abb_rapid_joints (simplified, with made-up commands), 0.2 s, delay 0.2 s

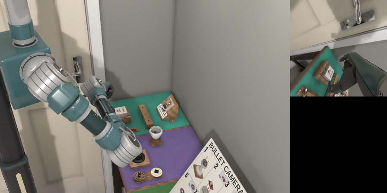R joints 34 31 -78 130 7 -70 4, 372 71 127, 49 -12 -86, 25 97 1, 62, tips 15 -6 124, 15 100 125, 6 43 74, -10 41 66, -21 39 60. Torso joints 792. Base. Camera -141 -1093 1115, 41 68 -60, 86 -52 0
MoveAbsJ [34.4,30.7,-77.7,129.8,7.4,-70.4,3.6], v10, fine, tool0;
g_MoveTo 62.2;
Set_thumb [15.2,-5.8,124.0];
Set_index [14.8,99.6,125.3];
Set_middle [6.0,43.3,74.3];
Set_ring [-9.9,40.7,66.4];
Set_little [-21.1,38.8,60.0];
Set_torso [791.7];
Set_base [0.0,0.0,0.0];

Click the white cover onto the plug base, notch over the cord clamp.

Stop;
